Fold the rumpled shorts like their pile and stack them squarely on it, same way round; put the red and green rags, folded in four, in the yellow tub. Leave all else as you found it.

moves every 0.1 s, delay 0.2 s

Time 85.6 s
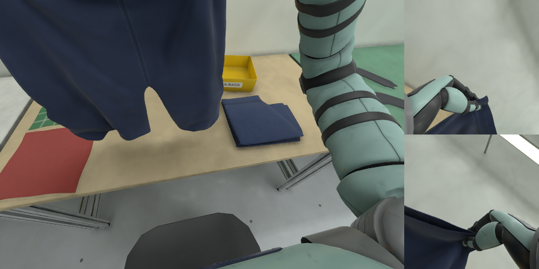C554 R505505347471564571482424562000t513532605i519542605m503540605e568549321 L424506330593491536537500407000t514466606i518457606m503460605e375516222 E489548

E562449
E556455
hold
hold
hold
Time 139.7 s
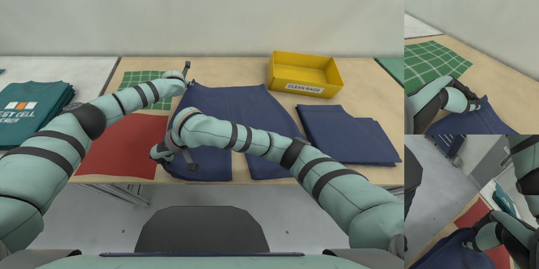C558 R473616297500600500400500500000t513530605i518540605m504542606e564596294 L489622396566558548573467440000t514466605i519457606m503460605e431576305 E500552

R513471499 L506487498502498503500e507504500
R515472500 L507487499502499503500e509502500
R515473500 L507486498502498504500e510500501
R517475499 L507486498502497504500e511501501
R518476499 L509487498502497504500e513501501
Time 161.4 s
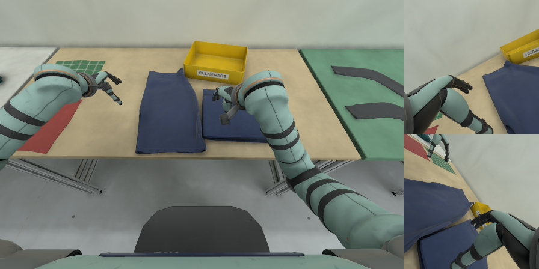C558 R515597336495599512464486592079t512494604i518585605m503585605e569608282 L428598356522595523521519404079t513507604i518415606m504414605e380579267 E500552

R483507516498506499500e494487515 L511508503496509508500
R484507516498506500500e494488514 L511508503496510507500
R485508515498506500500e494487513 L510509503496510507500
R485508514498506500500e496484514 L510509503497509507500
R486509514499506500500e497483515 L510510502497509507500
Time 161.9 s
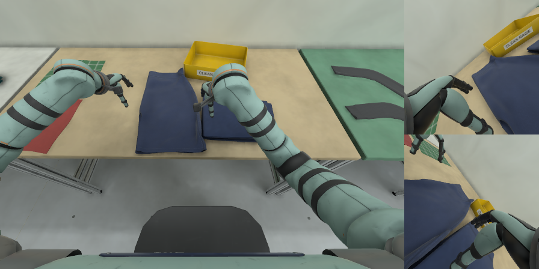C558 R504602346498600508475492597080t512493604i518585605m503585605e563602290 L434603358511599512499512401079t513507604i518416606m504414605e384578273 E500552

R487510514499506500500e496483514 L509511502496508506500
R487510513498506500500e495483513 L508510502497505505500
R488512512498506500500e494484512 L507512501498500503500
R489516512498505500500e492488508 L506514501498495501500
R489519511499505501500e493488508 L506516501498493500500
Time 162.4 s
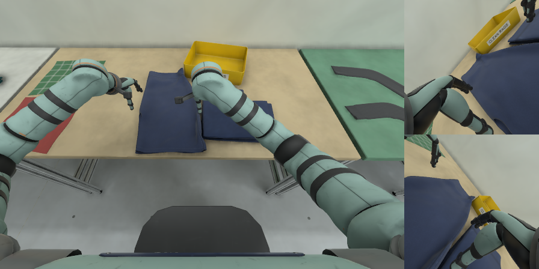C558 R496608354500600504487496599080t512493604i518585605m503585605e560593297 L438611360501600505486505401079t513507604i518416606m504414605e388580278 E500552

R490521510499505501500e492489506 L506517501498493500500
R492521509499505501500e489495503 L505518501499494501500
R493519507499504501500 L504515501499495501500
R495516505499503500500 L503512500499496500500
R498510503499502500500 L503507499
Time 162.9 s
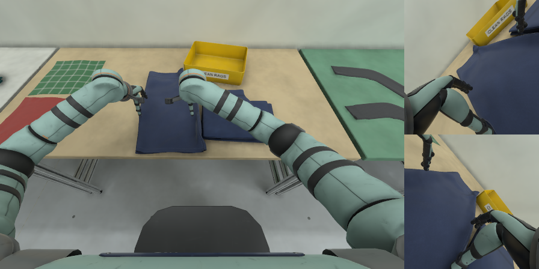C558 R490620360500600501497499600080t512493604i518585605m503585605e555589299 L440621361500600501497501400079t513507604i518416606m504414605e393585280 E500552

R499504500 L502503498500499500500
hold
L501498499
hold
hold
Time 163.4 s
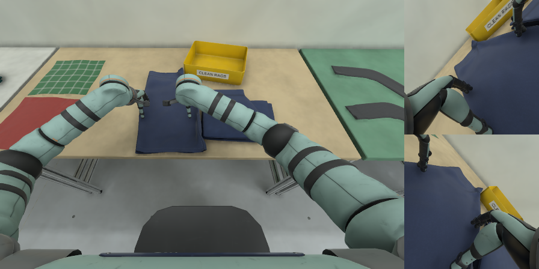C558 R489624361500600500499500600080t512493604i518585605m503585605e553589299 L441624361500600500500500400079t513507604i518416606m504414605e394587280 E500552

hold
R501501499 L501500499
R501503500 L501503499
R501505500 L501505500
R500506499 L501507500
R500507499 L502507499
R501507499 L502507499
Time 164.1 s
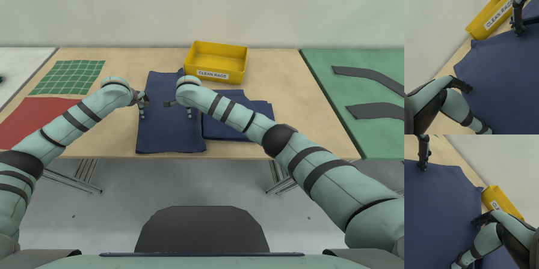C558 R489627362500600500499500600080t512493604i518585605m503585605e552589298 L441627362500600500500500400079t513507604i518416606m504414605e395588280 E500552

R501506499 L501505500
R500504499 L501503500
L501501499
R501499499
Li500498499
